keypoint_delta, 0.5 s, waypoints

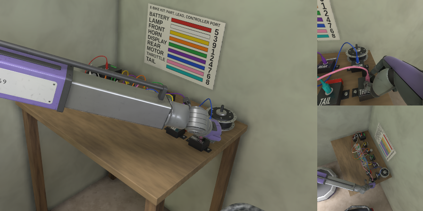R 213 609 929, -19 81 56, 94 -1 33, 0, tips 16 37 121, 16 63 122, 7 33 70, -8 28 64, -17 31 56. Base. Camera 663, 4 48 88, 100 -9 0

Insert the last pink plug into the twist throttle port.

R500500500493501498508500503t499490500i500502500m499502512r499501508l499501513 B500500500
